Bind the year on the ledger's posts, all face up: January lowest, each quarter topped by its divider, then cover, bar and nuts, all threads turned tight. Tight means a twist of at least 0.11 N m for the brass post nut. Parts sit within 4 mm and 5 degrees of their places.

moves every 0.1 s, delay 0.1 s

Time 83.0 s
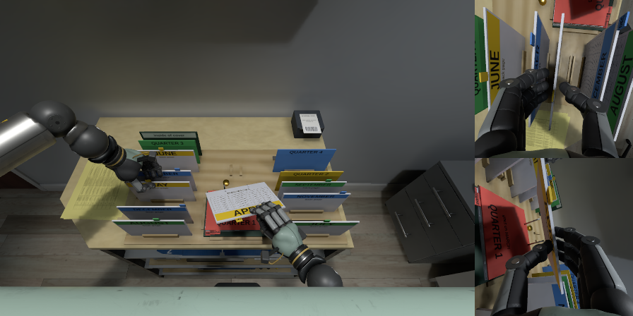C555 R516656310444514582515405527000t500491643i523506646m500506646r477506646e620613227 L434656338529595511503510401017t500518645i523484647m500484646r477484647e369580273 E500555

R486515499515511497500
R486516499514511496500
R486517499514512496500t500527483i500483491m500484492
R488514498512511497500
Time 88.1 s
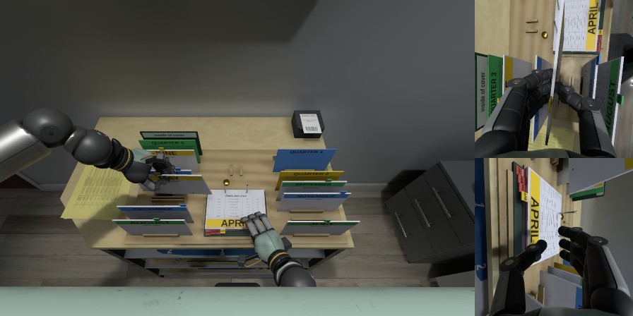C555 R513670307457550575491415552018t500480645i523516647m500516647r477516646e613619223 L450648335543588521498524403000t500508644i523493646m500493646r477493646e367580268 E500555

R526462528487493507500t500501500 L539490484514505488500
R526464532485495505500 L536492484515505489500
R528472533483498503500 L532494487516504490500e497505483
R532479533481501500500 L528496490517502491500
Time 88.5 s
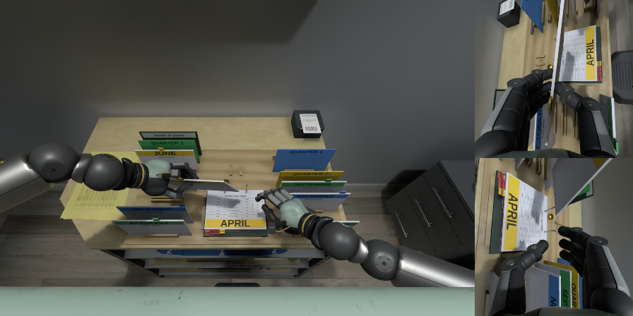C555 R524654318443557559494425566016t500482645i523516647m500516647r477516646e633597242 L468643328559573534496545411000t500508644i523493646m500493646r477493646e364582260 E500555

R535487531481503498500 L524499493517501492500
R537492529482504497500 L521502494518500494500
R537495526482505496500 L518505495518499495500
R538497524483506494500 L516507495519499495500
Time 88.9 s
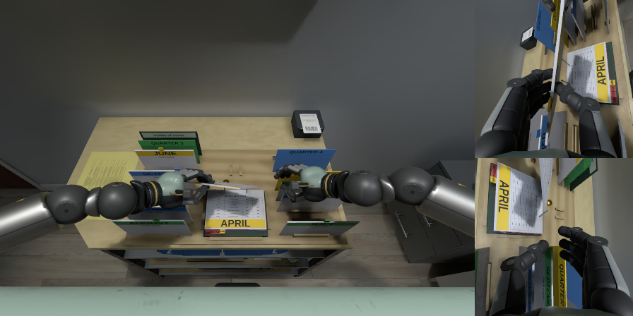C555 R539648331447572544495446584016t500482645i523516647m500516647r477516646e637585254 L479642325567556549501566425000t500508644i523493646m500493646r477493646e365588253 E500555

R538499521483506493500 L513510496519497496500
R538500519484506493500 L511512496518495498500
R537501518485506492500 L510514495518494499500
R535502515485506491500e489492531 L509516493518493500500
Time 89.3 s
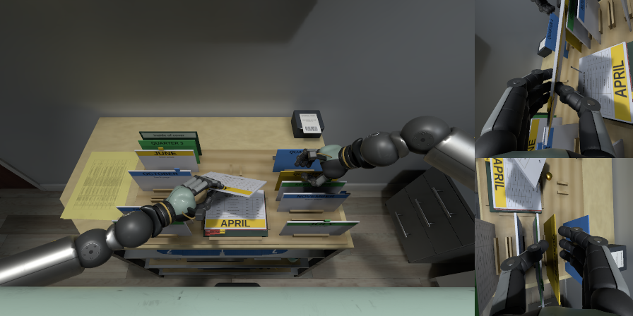C555 R556648341457586528500469595016t500482645i523516647m500516647r477516646e635583265 L486646324567537564507583445000t500508644i523493646m500493646r477493646e371600244 E500555

R525504510486505491500e489488531 L509517491518492500500
R515506506489503492500e489489528 L510517490518491501500
R506513501494501495500e492497516 L510517488516491502500
R502518499e496502505 L510517487515490502500
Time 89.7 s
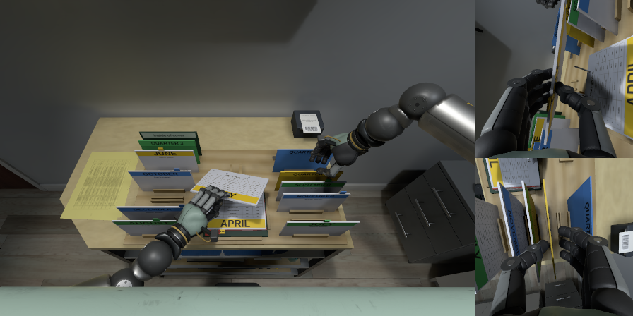C555 R568650346469594512504488599016t500482645i523516647m500516647r477516646e631579277 L490654321559518579512595470000t500508644i523493646m500493646r477493646e383614233 E500555

R500513498 L511518487516489502500t500471481m500517491
L511518486515489502500
L510518487514489503500
R499500499 L510518488514489503500
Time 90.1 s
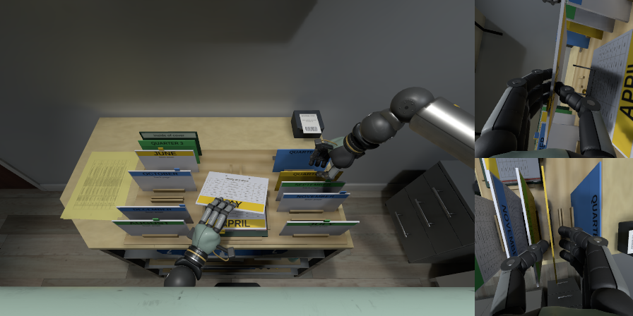C555 R569655346471595511504490599016t500482645i523516647m500516647r477516646e630579279 L494661316546500589511599494000t500508644i523493646m500493646r477493646e399626224 E500555

L509515489512490502500
L506511491509492502500
L503508495506495501500
L501505498504497500500
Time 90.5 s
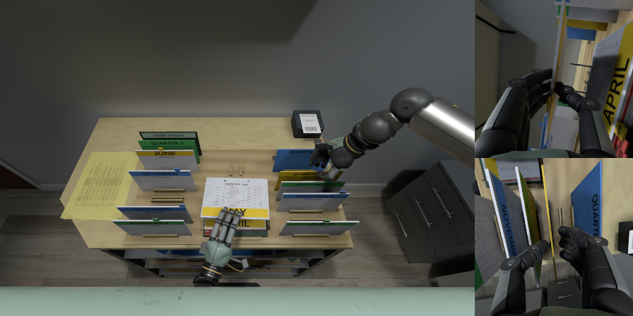C555 R569655346471595511504490599016t500482645i523516647m500516647r477516646e629579279 L498668311533485593507599513000t500508644i523493646m500493646r477493646e418633219 E500555

L500502499502498500500
hold
hold
hold
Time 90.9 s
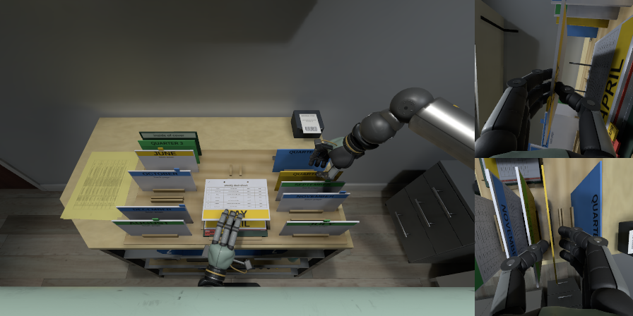C555 R569655346471595511504490599016t500482645i523516647m500516647r477516646e629579279 L498669311530482594506598517000t500508644i523493646m500493646r477493646e423634218 E500555

hold
hold
R497498499 L498499499
L497499499
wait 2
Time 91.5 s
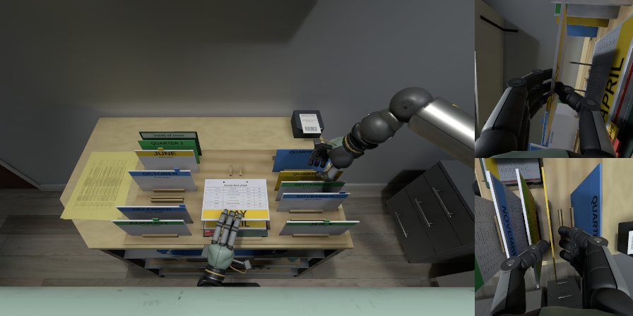C555 R568655346471595511504490599016t500482645i523516647m500516647r477516646e629580279 L498669311530482594506598517000t500508644i523493646m500493646r477493646e422634218 E500555

hold
L499503499500500501500
L499506499499500501500
L499507499
L499507499
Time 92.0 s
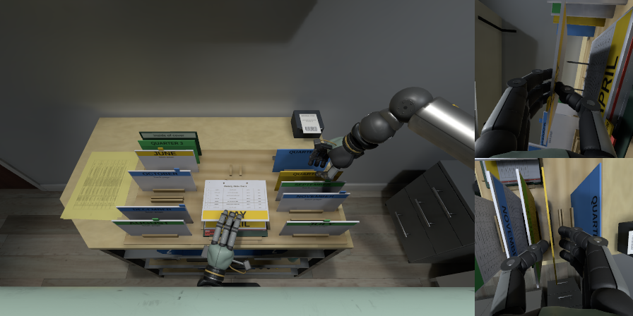C555 R568655346471595511504490599016t500482645i523516647m500516647r477516646e629580279 L498671311530484594505599516000t500508644i523493646m500493646r477493646e423634218 E500555

L499508499
L500509499
L500506499t500472482
hold
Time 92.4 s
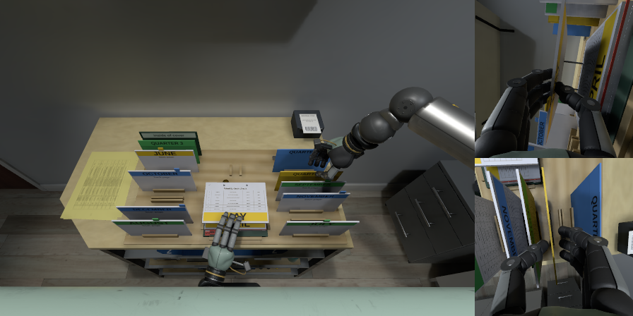C555 R568655346471595511504490599016t500482645i523516647m500516647r477516646e629580279 L498675311530484594505599516000t500508644i523493646m500493646r477493646e425634218 E500555

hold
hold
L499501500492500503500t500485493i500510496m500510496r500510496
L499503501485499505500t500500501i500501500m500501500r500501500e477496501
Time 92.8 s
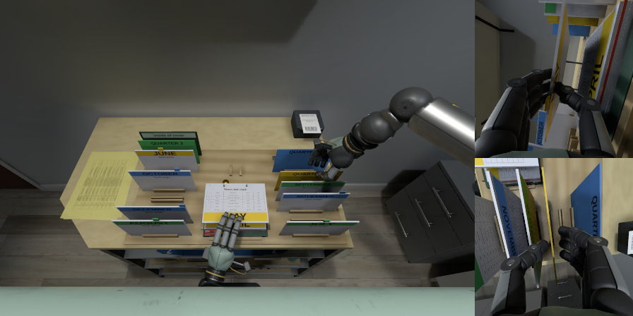C555 R568655346471595511504490599016t500482645i523516647m500516647r477516646e629580279 L498675311530485594504599514000t500507644i523493646m500493646r477493646e426634218 E500555

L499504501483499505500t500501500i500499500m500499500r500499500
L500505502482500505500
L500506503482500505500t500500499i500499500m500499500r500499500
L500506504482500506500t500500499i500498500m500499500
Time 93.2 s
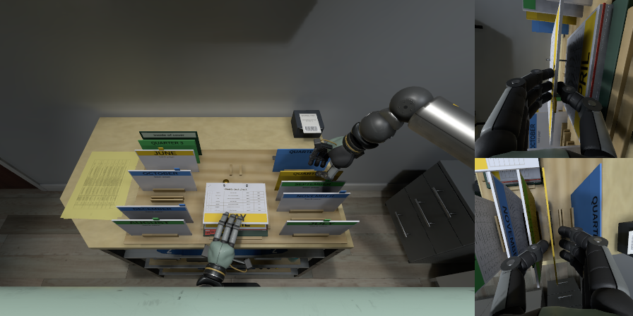C555 R568655347471595511504490599016t500482645i523516647m500516647r477516646e629579279 L498678312530513595496599488002t500510645i523491647m500491647r477491647e417632218 E500555

L500506504483500506500t500504499i500494499m500495499r500495499
L500507503483500505500t500507499i500492499m500492499r500492499
L500506502482500505500t500508500i500494500m500493500r500491499
L500503501483500505500t500507501m500496501r500496501
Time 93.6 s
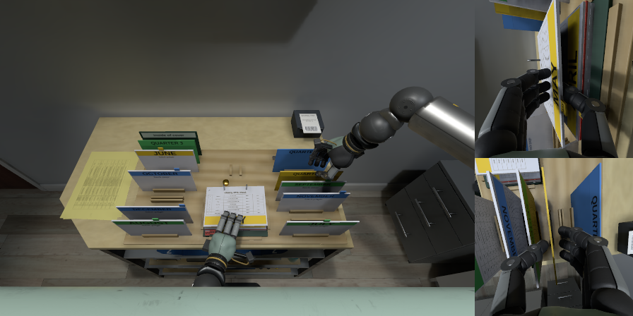C555 R568655346471595511504490599016t500482645i523516647m500516647r477516646e629579279 L498682313527540588488592462012t500516644i523485646m500486646r477486646e414631218 E500555

L500501493490500503500t500505501m500499501r500499501
L500500483e498498495
L499498475499500500500r500501500
L498496473
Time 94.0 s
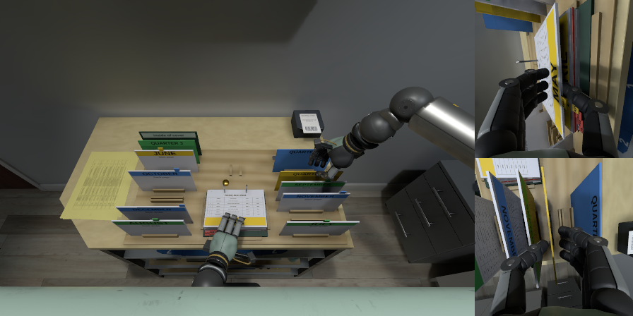C555 R568655346471595511504490599016t500482645i523516647m500516647r477516646e629579279 L498683308526551582484586451019t500520645i523484646m500483647r477483647e414631217 E500555

L495489483500503496500t500501500
L492481495500508492500t500497500
L486473507499511489500
L483468513498513488500
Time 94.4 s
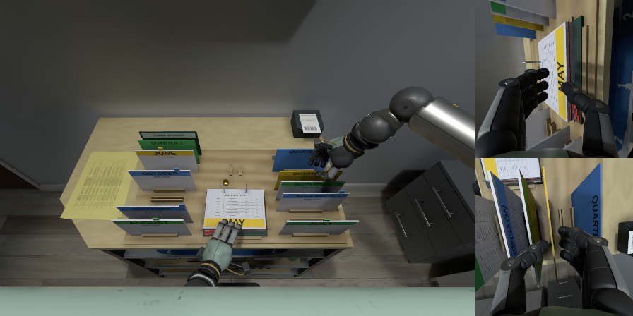C555 R568655347471595511504490599016t500482645i523516647m500516647r477516646e629579279 L496677304536550579487586451019t500520645i523484646m500483647r477483647e405627216 E500555

L481466519496513487500
L481465525494512487500
L479467532491511490500
L477471537489509492500
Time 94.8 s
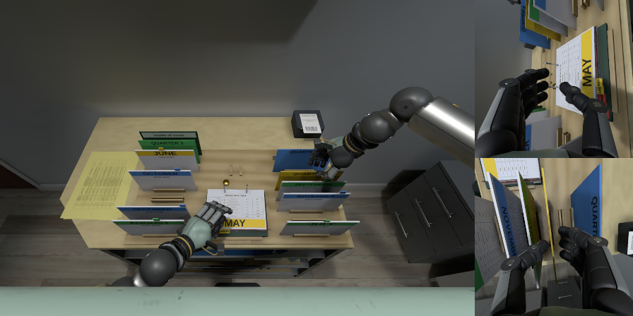C555 R568655346471595511504490599016t500482645i523516647m500516647r477516646e630579279 L489662313558547567494584446017t500518645i523484646m500483647r477483647e382614229 E500555

L474477540488506494500
L471481541487504496500
L469485539486503499500
L466486538485501500500
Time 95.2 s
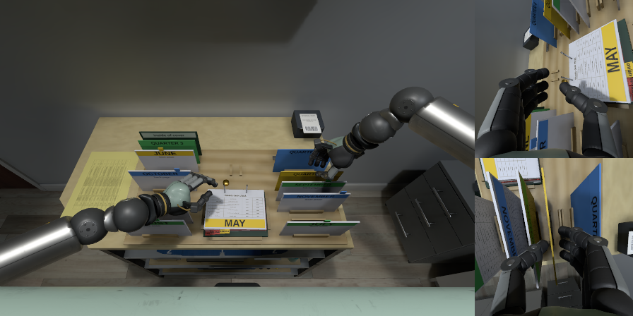C555 R568655346471595511504490599016t500482645i523516647m500516647r477516646e630579278 L478653330566554553494573432017t500518645i523484646m500483647r477483647e370598247 E500555

L464488536485499501500e495479529
L461489535484497503500
L462492533484496505500
L461493532485496506500
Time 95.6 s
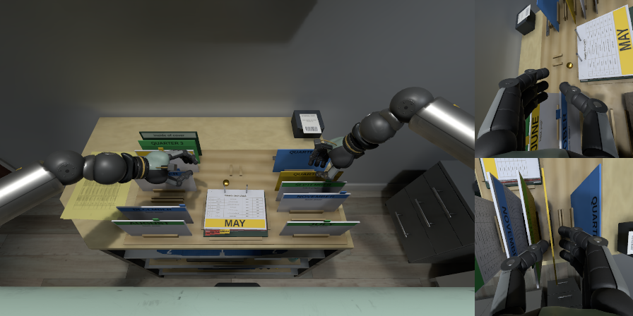C555 R568655346471595511504490599016t500482645i523516647m500516647r477516646e630579278 L461649347563567541495556417017t500518645i523484646m500483647r477483647e367589259 E500555

L462495530485495507500
L461497529485493508500
L464499526486493510500
L466501523486493511500
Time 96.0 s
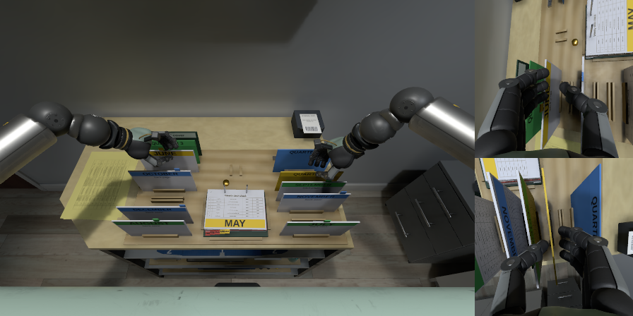C555 R568655346471595511504490599016t500482645i523516647m500516647r477516646e630579278 L444648360552580529498535407017t500518645i523484646m500483647r477483647e371585272 E500555

L470503519487494512500e519488538
L474505516488495512500e518482537
L481505511489496511500e518481534
L489506505490497509500e518485528
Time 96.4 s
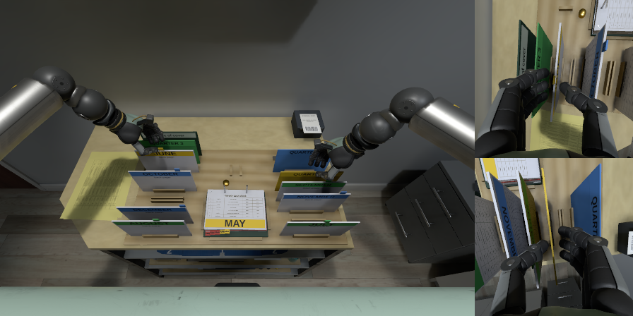C555 R568655346471595511504490599016t500482645i523516647m500516647r477516646e630579278 L431649368535592516501517401017t500518645i523484646m500483647r477483647e378580287 E500555

L495512501e512491518
L499518499e505497507
L500513498500500501500
hold
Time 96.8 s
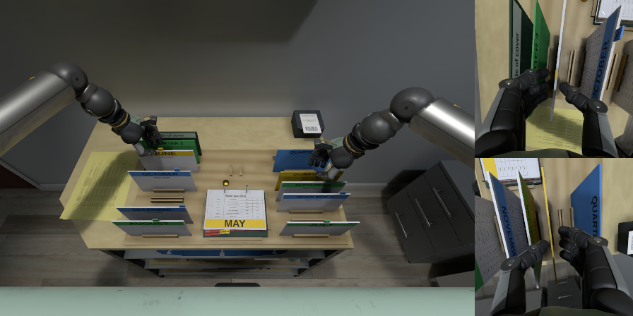C555 R568655346471595511504490599016t500482645i523516647m500516647r477516646e630579278 L429656369529595510502510400017t500518645i523484646m500483647r477483647e382576294 E500555

hold
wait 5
L501499499
hold
hold
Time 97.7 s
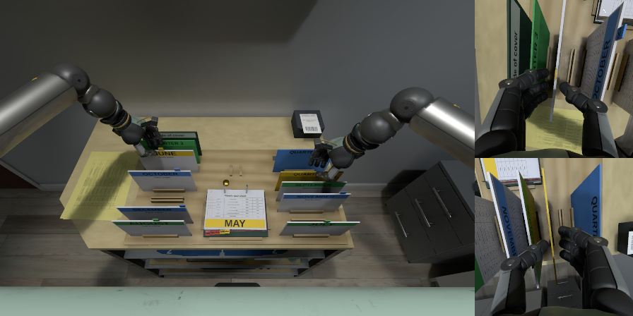C555 R568655346471595511504490599016t500482645i523516647m500516647r477516646e630579278 L429656369529595510502510401017t500518645i523484646m500483647r477483647e382576294 E500555

hold
L500513499t500497500i500503500m500504500r500504500
L500524500t500495500i500504500m500505500r500506500
L500518499i500504500m500505500
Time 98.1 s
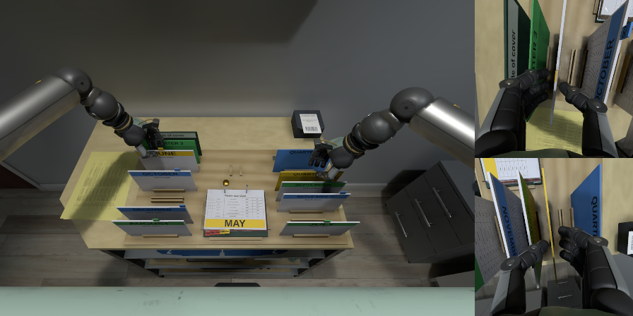C555 R568655346471595511504490599016t500482645i523516647m500516647r477516646e630579278 L429660369529595510502510400014t500517645i523485646m500485647r477485647e383577294 E500555

L500506500t500495500i500505500m500506500r500506500
L500500499t500495500i500505500m500506500r500506500
Lt500495500i500505500m500506500r500506500
Lt500495500i500505500m500505499r500505499
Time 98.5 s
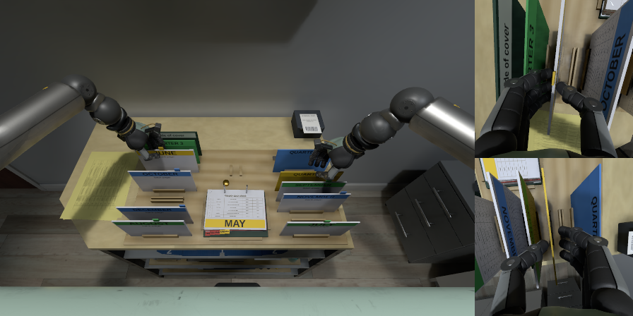C555 R568655346471595511504490599016t500482645i523516647m500516647r477516646e630579278 L429663370529595510502510401002t500512645i523490646m500492647r477492647e384579294 E500555

Lt500501500i500505500m500501499r500501499
Lt500493497i500502499m500504498r500505498
L500498499t500481490i500508496m500511495r500511495
L500494499t500470481i500513492m500516492r500517491
L500489499t500469479i500515492m500518491r500518491
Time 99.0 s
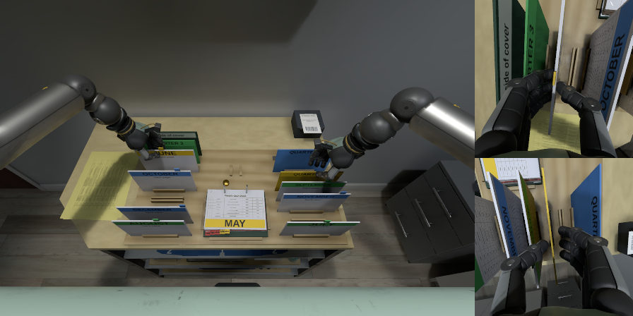C555 R568655346471595511504490599016t500482645i523516647m500516647r477516646e630579278 L429663370529595510502510401000t500510645i523493646m500494646r477494647e384579294 E500555

L500482498i500515492r500518491
L501477498501500499500
L510474497503502494500t500471481
L520475494506504490500
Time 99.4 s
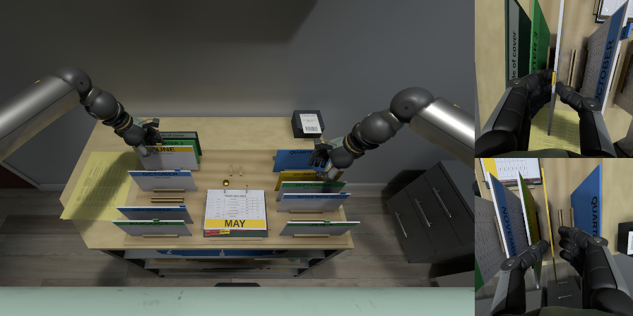C555 R568655346471595511504490599016t500482645i523516647m500516647r477516646e630579278 L430656369529595511502511401000t500509644i523494646m500494646r477494646e382576294 E500555

L528480491509505488500
L533484490511505487500
L534488488513505487500
L534491487514505488500e487507477
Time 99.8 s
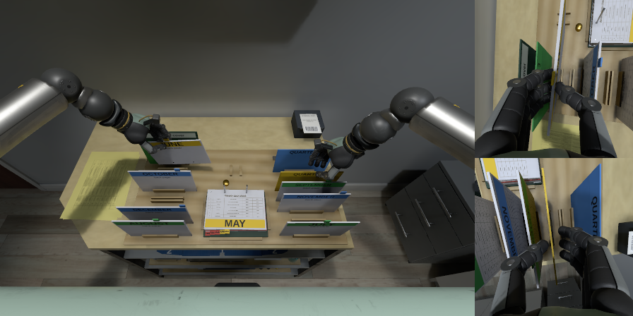C555 R568655346471595511504490599016t500482645i523516647m500516647r477516646e630579278 L441647367545587519498523403000t500509644i523494646m500494646r477494646e376578286 E500555

L534494486515505489500
L534496485516504490500
L532498483516503491500
L531500482517502492500
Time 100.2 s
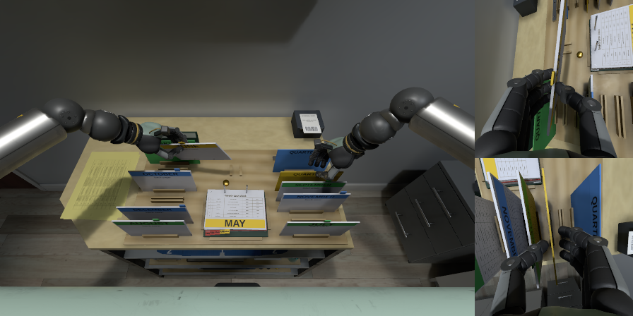C555 R568655346471595511504490599016t500482645i523516647m500516647r477516646e630579278 L457645362560573533497544410000t500509644i523494646m500494646r477494646e371581276 E500555

L529502481518501493500
L528503480518501494500
L528503478518500495500
L528503477518498495500
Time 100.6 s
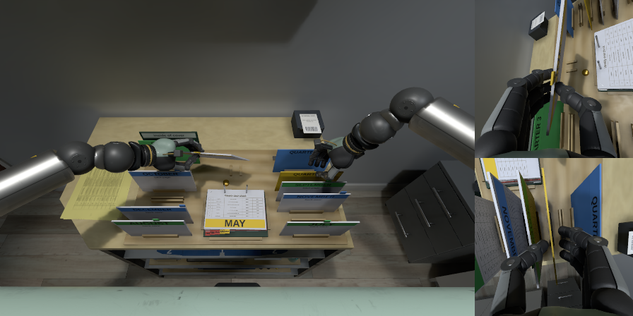C555 R568655346471595511504490599016t500482645i523516647m500516647r477516646e630579278 L470645354568556548500565424000t500509644i523494646m500494646r477494646e369587266 E500555

L527504477518497496500
L526505475519496496500
L522506474519495497500e514529481
L520508473518494499500
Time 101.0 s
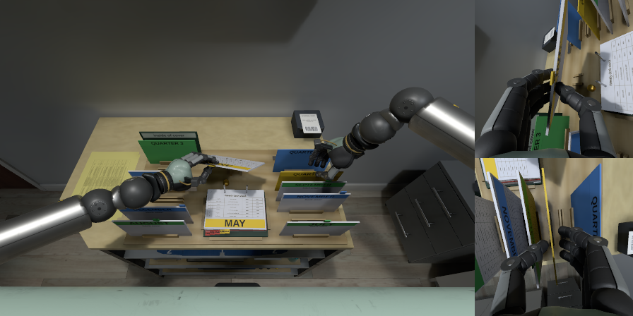C555 R568655346471595511504490599016t500482645i523516647m500516647r477516646e630579278 L482647344569537563507583444000t500509644i523493646m500494646r477494646e372598257 E500555

L517509473517492500500
L515513471517491500500
L512514472517490500500
L509516472516489501500
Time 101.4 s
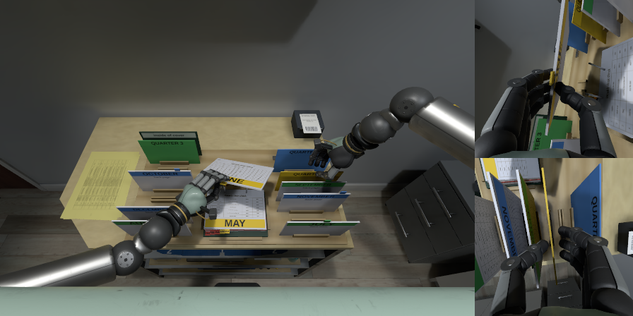C555 R568655346471595511504490599016t500482645i523516647m500516647r477516646e630579278 L489651332561518577512594468000t500509644i523493646m500494646r477494646e381612247 E500555

L506517473515488503500
L504519474514487503500t500472482i500517491m500519490r500519490
L503521474514487503500
L502521474513488504500
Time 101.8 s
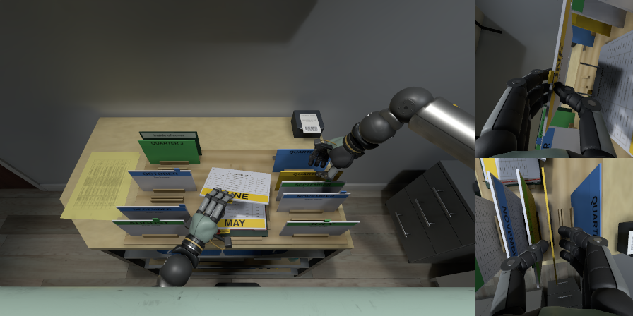C555 R568655346471595511504490599016t500482645i523516647m500516647r477516646e630579279 L492659321547501588512599492000t500508643i523493646m500493647r477494647e395624234 E500555

L502519478511490504500
L502515484509492503500t500473484i500518491m500520490r500520490
L501511491507494501500
L500507495504496500500
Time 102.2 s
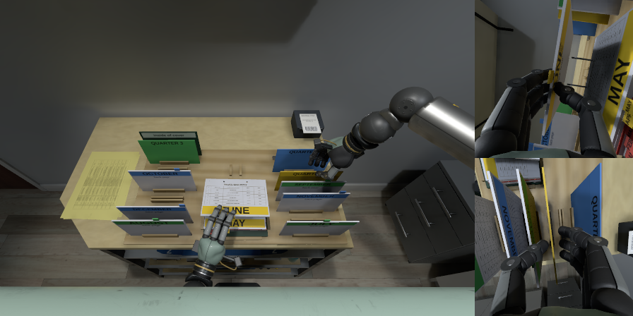C555 R568655346471595511504490599016t500482645i523516647m500516647r477516646e629579279 L493667312532487594506599512000t500508643i523493646m500493647r477494647e414632224 E500555

L499503498
hold
hold
hold
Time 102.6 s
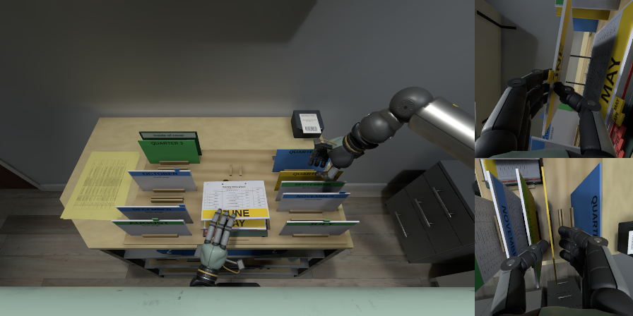C555 R568655346471595511504490599016t500482645i523516647m500516647r477516646e629579279 L493669311530485594506599514000t500508643i523493646m500493647r477494647e416633223 E500555

hold
L500499499501500500500
L499500500502501499500
L498503500505503498500
